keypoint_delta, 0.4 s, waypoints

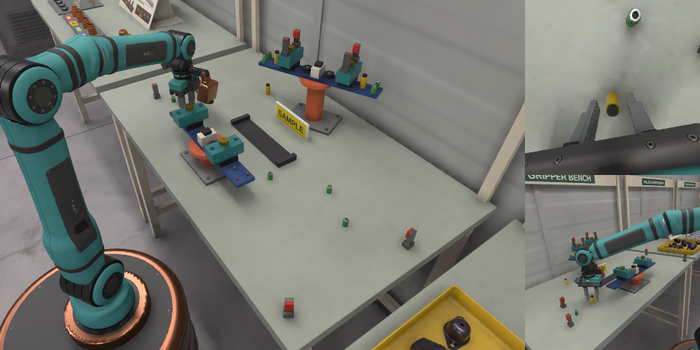R -260 757 1181, 0 100 0, 43 0 90, 40. Base. Camera 787, 0 67 74, 100 0 0

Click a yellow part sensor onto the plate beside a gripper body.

R500504500 B500500500
